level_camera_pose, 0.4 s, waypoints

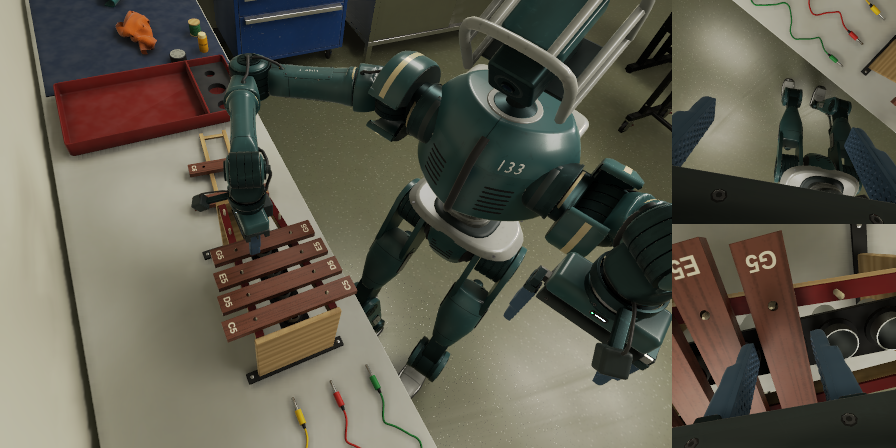R -98 799 540, -1 100 0, -42 0 91, 45. L 321 506 218, 0 100 0, -76 0 65, 110. Base. Camera 1029, 8 80 59, 100 -10 0
R475700385499600500458500591045 L580627304500600500424500565110 B500500500

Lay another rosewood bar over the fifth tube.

R469687399500600501459499591052 L580627305
